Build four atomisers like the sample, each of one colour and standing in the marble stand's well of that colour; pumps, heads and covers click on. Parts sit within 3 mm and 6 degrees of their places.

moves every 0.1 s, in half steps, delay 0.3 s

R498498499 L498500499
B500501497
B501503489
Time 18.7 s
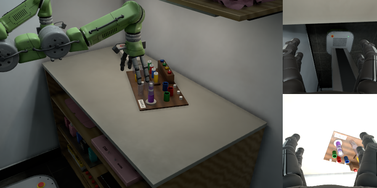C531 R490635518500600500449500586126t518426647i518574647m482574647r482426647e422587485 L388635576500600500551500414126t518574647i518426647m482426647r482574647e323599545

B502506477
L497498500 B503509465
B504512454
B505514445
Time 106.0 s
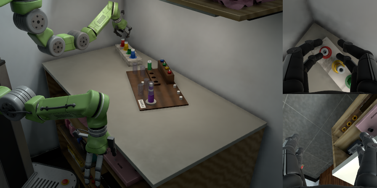C531 R463679429500600500528500596126t518426647i518574647m482574647r482426647e392631455 L470656710524579556592500460032t518524647i518476646m482476646r482524646e411634617

L548498399500512500500
L550502398500512500500
L551502399498512499500
L550504400498514499500
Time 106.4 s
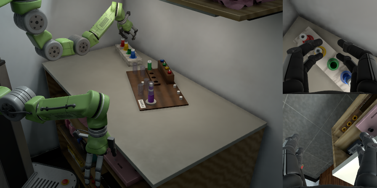C531 R463679429500600500528500596126t518426647i518574647m482574647r482426647e392631455 L481654690529580553588500452032t518524647i518476646m482476646r482524646e414638608

L549504402500514500500
L547508401499512502500
L548510399497512500500
L549512402498512499500
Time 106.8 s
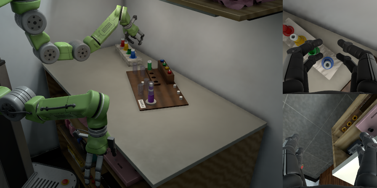C531 R463679429500600500528500596126t518426647i518574647m482574647r482426647e392631455 L492654669534579551583500445032t518524647i518476646m482476646r482524646e415641598

L549516402500512500500
L545520407500512500500
L537524425500510500500
L524526450498508499500
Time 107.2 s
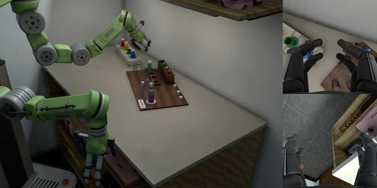C531 R463679429500600500528500596126t518426647i518574647m482574647r482426647e392631455 L502657649537580547578500438032t518524647i518476646m482476646r482524646e418643589

L510518475
L501506491
hold
hold
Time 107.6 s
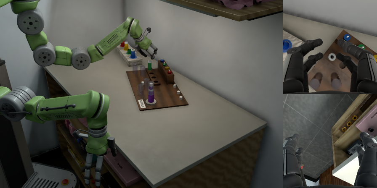C531 R463679428500600500528500596126t518426647i518574647m482574647r482426647e392631455 L510662633540580545574500433032t518524647i518476646m482476646r482524646e419645583

L497506500
L497516498
L497520498
L498518499
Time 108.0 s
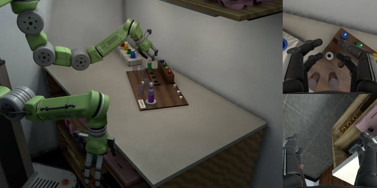C531 R463679429500600500528500596126t518426647i518574647m482574647r482426647e392631455 L511663632541580544574500432032t518524647i518476646m482476646r482524646e419646583

L497516500
L497514500
L497508500
hold
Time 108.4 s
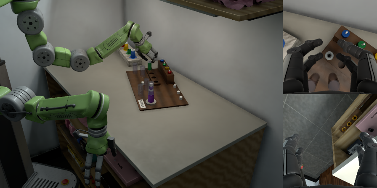C531 R463679429500600500528500596126t518426647i518574647m482574647r482426647e392631455 L511667632541580544574500432032t518524647i518476646m482476646r482524646e418647582

hold
hold
Lt500495500i500505500m500505500r500496500
hold
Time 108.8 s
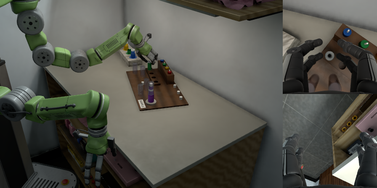C531 R463679429500600500528500596126t518426647i518574647m482574647r482426647e392631455 L511669632541580544573500432032t518524647i518476646m482476646r482524646e417648582

Lt500495500r500496500
Lt500495500i500505500m500505500r500496500
Li500505500m500505500r500496500
Lr500496500
Lt500498499i500503499m500504499r500496499
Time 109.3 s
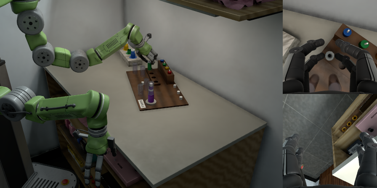C531 R463679429500600500528500596126t518426647i518574647m482574647r482426647e392631455 L511669632541580544574500432022t518518646i518481646m482481646r482520646e417648582

Lt500495497i500508496m500510496r500490496
L498488499t500491496i500513494m500515493r500485494
L498466499m500515493r500485494
L488444513
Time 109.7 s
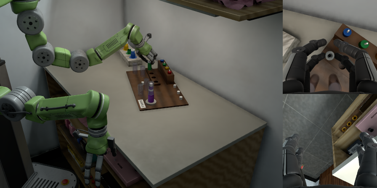C531 R463679429500600500528500596126t518426647i518574647m482574647r482426647e392631455 L511669632541580544574500432011t518514645i518487645m482483647r482518646e417648582

L470432538i500503499
L453432562t500504501i500494502m500505498r500494498
L443438575t500506502i500491503m500502499r500497499
L440450580i500492503
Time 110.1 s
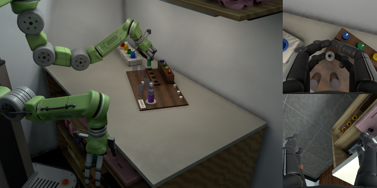C531 R464679429500600500528500596126t518426647i518574647m482574647r482426647e392631455 L510662634541580544573500432000t518508643i518495642m482484646r482517646e418646583

L440454583t500499500i500501500m500509497r500491497
L439458584t500493497i500510496m500515494r500485494
L436462585m500516494
L435468586m500515494
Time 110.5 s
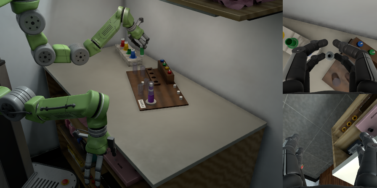C531 R463679429500600500528500596126t518426647i518574647m482574647r482426647e392631455 L499650649541580544573499432010t518513645i518487645m482483646r482518646e416642590

L435474586t500498500i500503499
L440490580t500504502i500494502m500505498r500495498
L448518568t500506503i500491504m500503500r500498500
L463542547t500504501i500495502m500505498r500495498
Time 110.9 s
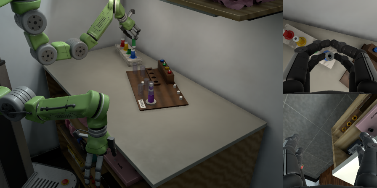C531 R463679429500600500528500596126t518426647i518574647m482574647r482426647e392631455 L486643667541580544573499432000t518508643i518495642m482484646r482517646e412638599

L482552521t500497499i500504499m500512496r500488496
L495542504503500500500t500493497i500510496m500516494r500485494
L498520496m500515494
Li500505498
